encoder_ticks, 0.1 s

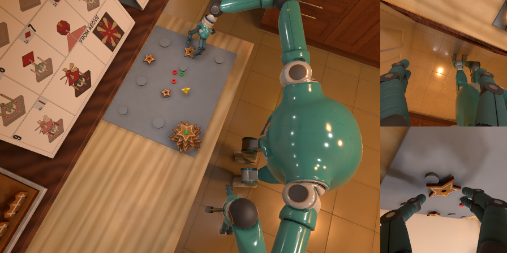R joints 100 109 -100 90 141 -43 -145, 518 -500 44, 44 35 -82, -56 83 5, 69, tips 0 -44 144, 12 43 145, -12 43 145. L joints 79 93 -11 130 -57 114 -22, 325 296 229, 1 1 -100, 0 -100 -1, 126, tips 0 75 145, 12 -74 147, -12 -74 147. Torso joints 396. Base. Camera 468 273 1058, 1 -31 -95, -100 -10 2
3186,3286,910,3068,3648,1560,397,69,0,-44,144,12,43,145,-12,43,145,2950,3108,1918,3525,1396,3350,1800,126,0,75,145,12,-74,147,-12,-74,147,396,0,0,2048

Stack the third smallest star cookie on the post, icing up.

3177,3275,907,3066,3646,1573,396,61,0,-39,138,12,35,134,-12,35,134,2951,3107,1917,3525,1395,3350,1800,126,0,75,145,12,-74,147,-12,-74,147,396,0,0,2048
